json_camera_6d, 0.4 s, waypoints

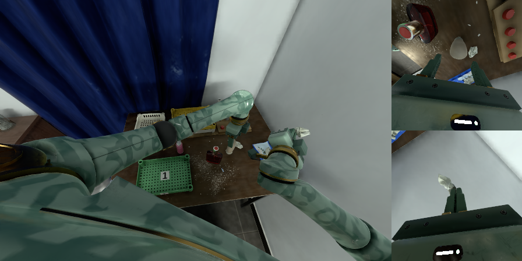R 323 9 439, 63 -47 62, -52 -85 -12, 2. L 181 39 604, 11 66 74, 61 -63 48, 71. Base. Head 24 53. Camera 637, 0 -61 -79
{"right": {"position": [0.323, 0.009, 0.439], "rotation": [-0.582, 0.246, 0.775, -0.518, -0.847, -0.120], "gripper": 0.002}, "left": {"position": [0.181, 0.039, 0.604], "rotation": [-0.786, -0.400, 0.472, 0.609, -0.633, 0.479], "gripper": 0.071}, "base": [0.000, 0.000, 0.000], "head": [0.414, 0.918]}

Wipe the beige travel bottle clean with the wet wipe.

{"right": {"position": [0.323, 0.009, 0.439], "rotation": [-0.582, 0.246, 0.775, -0.518, -0.847, -0.120], "gripper": 0.002}, "left": {"position": [0.176, 0.046, 0.623], "rotation": [-0.832, -0.500, 0.238, 0.545, -0.664, 0.511], "gripper": 0.071}, "base": [0.000, 0.000, 0.000], "head": [0.414, 0.918]}
